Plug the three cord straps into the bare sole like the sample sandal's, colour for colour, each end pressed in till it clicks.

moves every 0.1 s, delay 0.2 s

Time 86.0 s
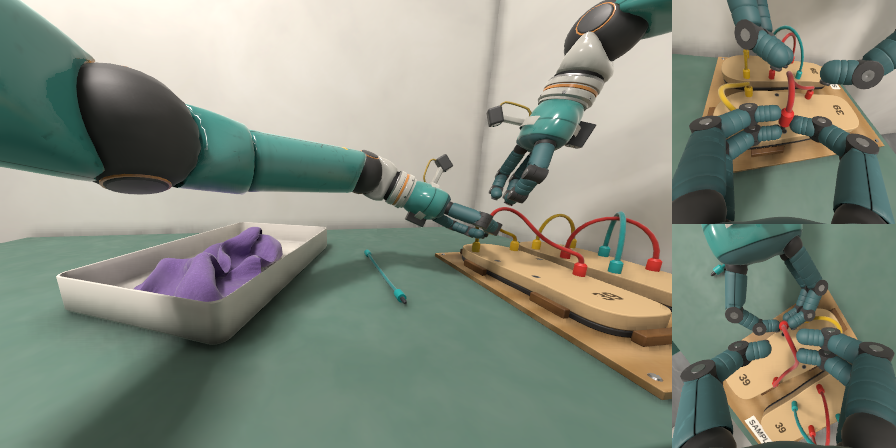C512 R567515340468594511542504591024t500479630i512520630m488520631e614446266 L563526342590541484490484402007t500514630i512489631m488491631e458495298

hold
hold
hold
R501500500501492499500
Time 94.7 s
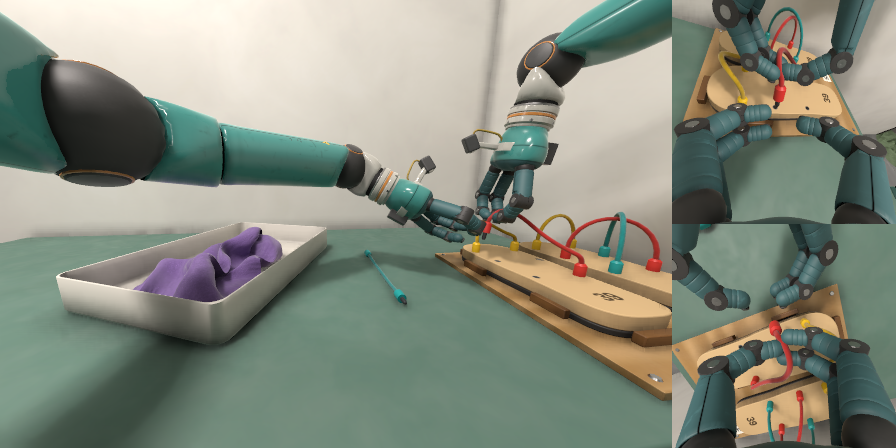C512 R566523342483599503519500598000t500492630i512506631m488500629e606447275 L555527340587546480496467406024t500521630i512480631m488480631e449493300

L515503500
L509504499
L503502499500500500500
hold
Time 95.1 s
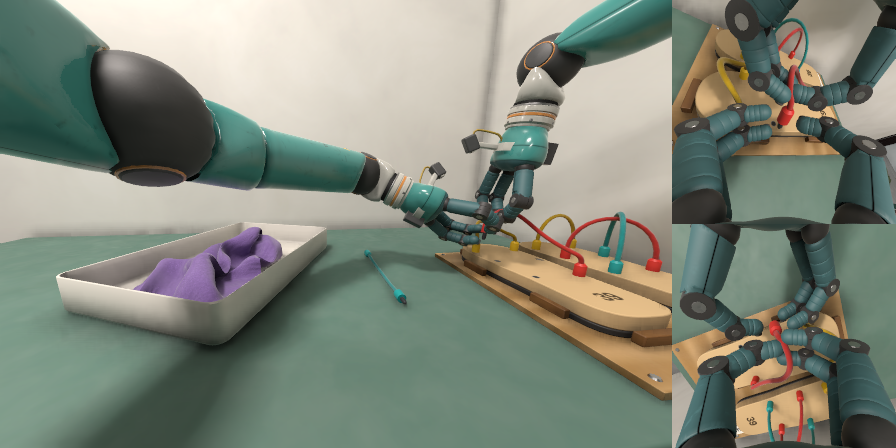C512 R566523342483599503519500598000t500492630i512506631m488500629e606447275 L561527341588542477498456410024t500521630i512480631m488480631e462493298

hold
hold
hold
Lt500498500i500501500m500501500
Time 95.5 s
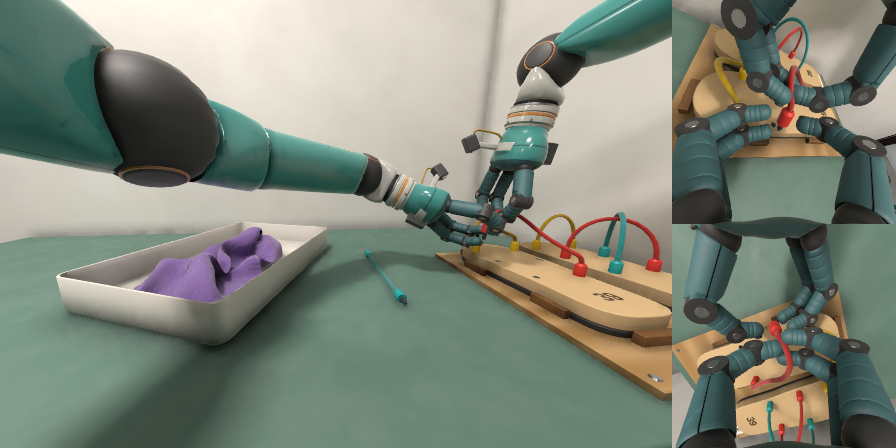C512 R566523342483599503519500598000t500492630i512506631m488500629e606447275 L562528341588542477498456410024t500521630i512480631m488480631e463493297

L501500500t500494500i500505500m500505500
hold
L501500500i500505500m500505500
Lt500497500i500505500m500505500
Lt500497500i500505500m500504500
Rt500507495i500493496 Lm500503500
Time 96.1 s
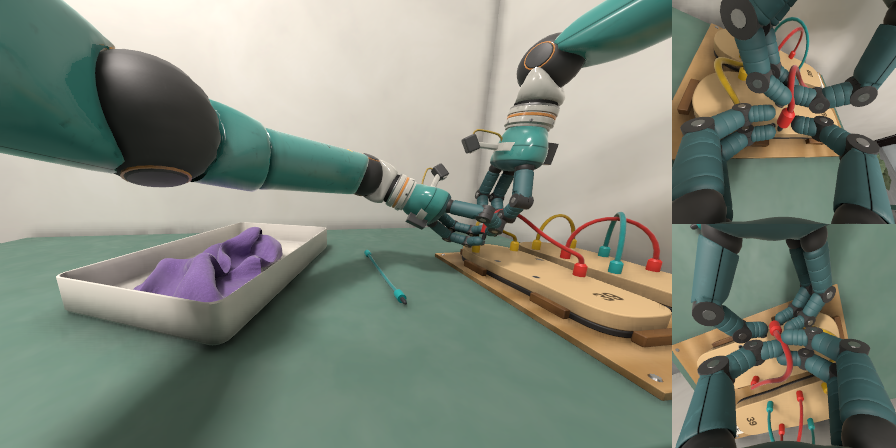C512 R566523342483599503519500598000t500492630i512506631m488500629e606447275 L562528341588542477498456410014t500516630i512484631m488485631e464493297

Rt500500497i500500498m500505500 Lt500498497i500503498m500503498
R499499500t500488501i500513500m500519502 Lt500495496i500504497m500505497
Rt500479500i500522500m500527502 Lt500494495i500505496m500506496
Rt500478501i500523500m500524502 Li500504498
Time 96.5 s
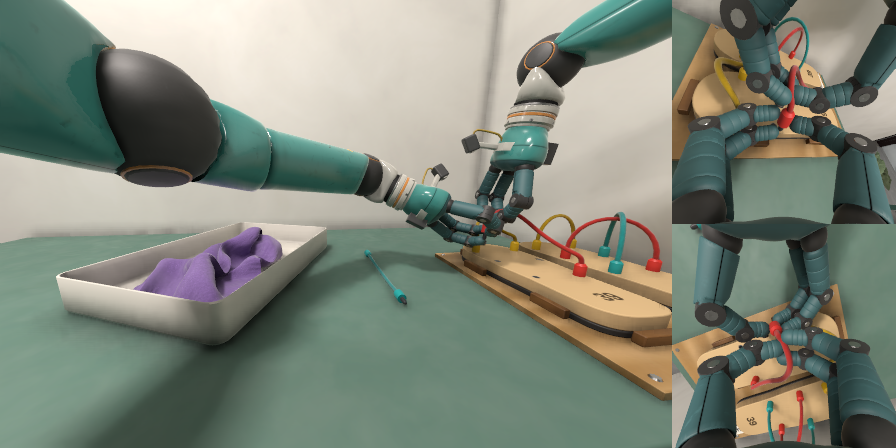C512 R566523342483599503519500598000t500492630i512506631m488500629e606447275 L562528341588542477498456410008t500514630i512488631m488488631e464493297

Rt500486500i500514500m500516500 Lt500494497i500505498m500506497
Rt500495500 Lm500506498
Lt500495498
Rm500501500
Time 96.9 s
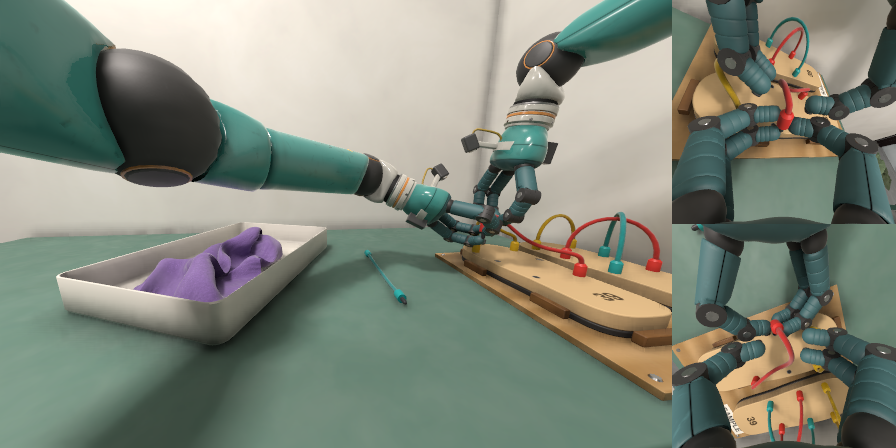C512 R566523342483599503519500598039t500471630i512527631m488526631e606447275 L562528341588542477498456410006t500512628i512489629m488489629e464493297

Lt500495499m500505498
R501499499 Lt500496499
R502491499t500500499 Li500504499m500504498
R503484499501501501500 L501500500501500499500t500497499
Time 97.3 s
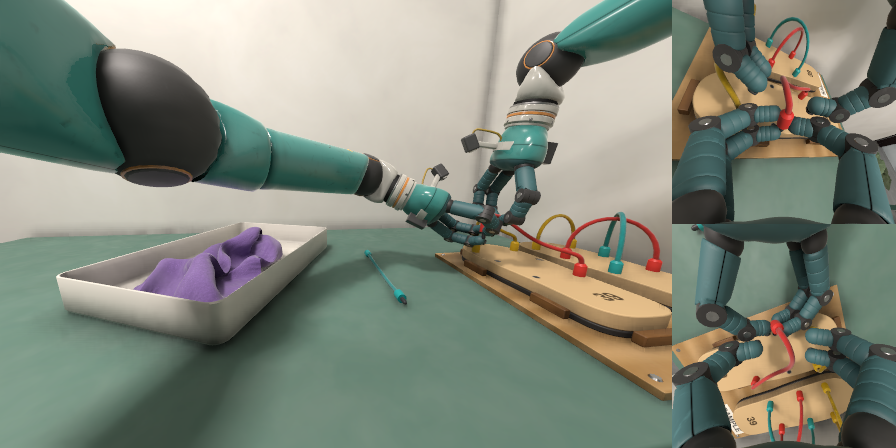C512 R566523342483599503519500598042t500470630i512529631m488529631e606447275 L562528341588542477498456410005t500512628i512489630m488490630e464493297

R502482499501505504500 L501499500505500496500i500503499m500503498
R501485497500509506500t500505500i500496500m500496500 L501499501510501494500t500498499
R500489497500511508500i500495500m500495500 L501500502512501493500
R498494497501512509500i500495500m500495500 L501499502512501492500i500502499m500503499
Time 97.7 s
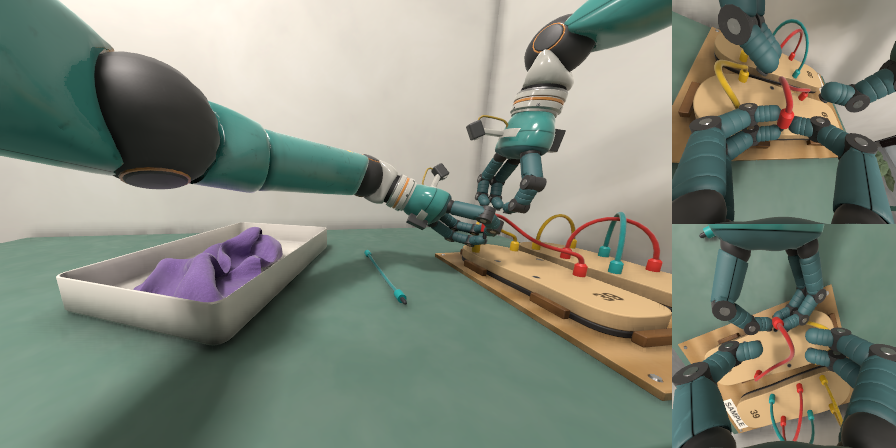C512 R567517342481598505522500598042t500470629i512529631m488529631e608446272 L563527341589541478497459409006t500513629i512489630m488490630e462494297

R497502499501511508500t500503500i500495500m500495500e509500490 L501499501510501494500m500502499
R496507499500509506500i500495500m500495500 L501499500507500496500t500498500
R496508500500506504500t500502500 L500500500503500498500
R497507501t500503500
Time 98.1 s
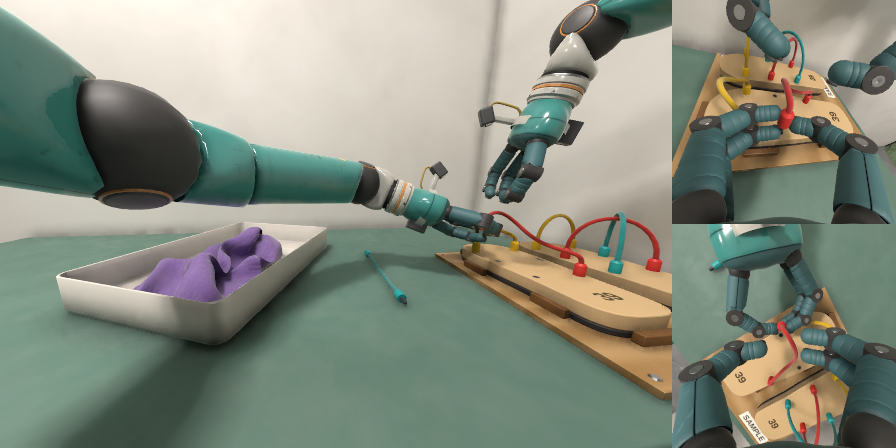C512 R566514341471595510538502593032t500475629i512524631m488524631e612445268 L563527342592535483492475403006t500513629i512489630m488489630e458498297

Rt500499500
Rt500502499i500497499m500497499
Rt500500499i500499500m500499500
Rt500503499i500498499m500497499 Lt500498499
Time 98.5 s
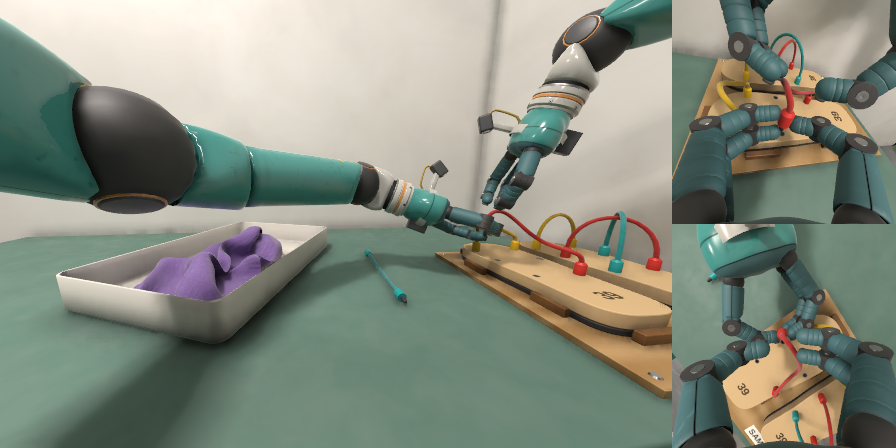C512 R565517341468594511543504590026t500477630i512520631m488520631e613446268 L563527342593534484491478403007t500513630i512489630m488489630e457499297

Rt500501500i500501500m500501500
Rt500501501
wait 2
R500500501501488498500
R500499501501477496500
R499498502501473495500
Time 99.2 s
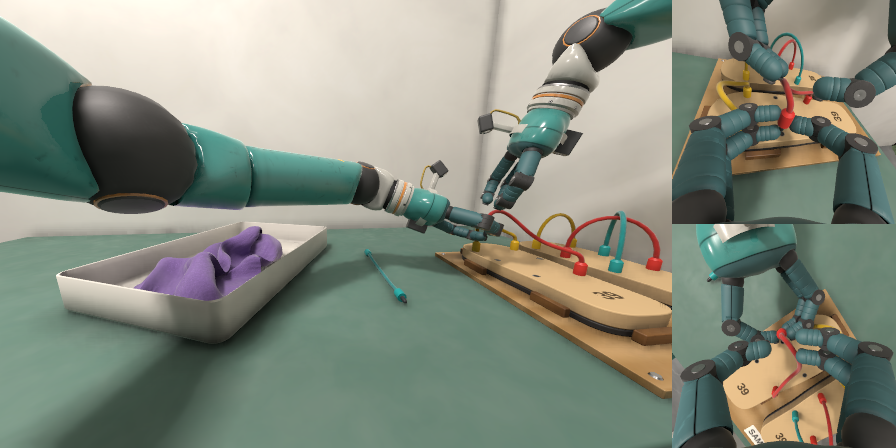C512 R565517341468594511543504590024t500479630i512519630m488520630e613446268 L563527342593534484491478403007t500513630i512489630m488489630e457499297

R499498502502473495500e488501512
R499498502502472496500
R500498502501473496500
R500499501501480496500
